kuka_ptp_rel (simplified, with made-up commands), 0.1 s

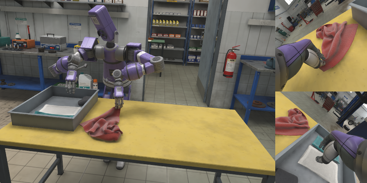R joints 80 43 -46 123 43 -90 46, 517 -127 953, 5 1 -100, 98 21 5, 33, tips 15 22 124, 21 71 125, 4 71 125, -12 71 121. L joints 117 49 -110 126 37 -85 109, 488 174 863, 5 2 -100, -92 -38 -5, 0, tips 16 -37 124, 23 -52 126, 5 -51 125, -13 -47 122. Torso joints 395. Base. Camera 1779 538 1453, -93 -16 -33, -19 98 5

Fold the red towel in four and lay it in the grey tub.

R: PTP_REL {A1 0.05, A2 -0.08, A3 -0.05, A4 0.00, A5 -0.05, A6 -0.08, A7 0.04}
R: GRIP(33.2)
L: PTP_REL {A1 0.00, A2 0.09, A3 -0.01, A4 0.02, A5 -0.03, A6 0.07, A7 -0.03}
SET_base({forward -9.3, left 11.0, turn_left 0.25})
